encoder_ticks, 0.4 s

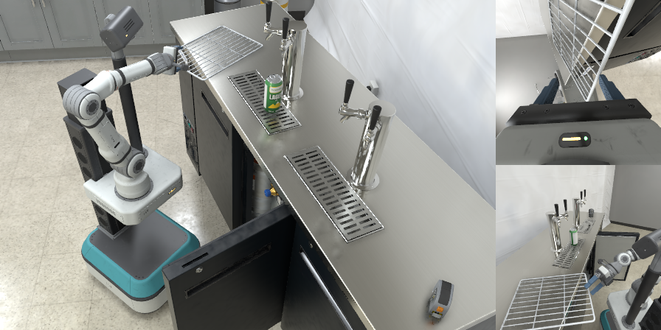R joints -95 -24 127 48 19 37, -36 424 1091, -33 84 -43, 15 -40 -90, 80. Torso joints 283. Camera 1256 -775 2192, -42 56 -71, 79 62 2
962,1771,3497,2598,2270,2464,80,283

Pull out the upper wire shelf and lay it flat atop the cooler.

984,1888,3404,2684,2271,2368,80,283
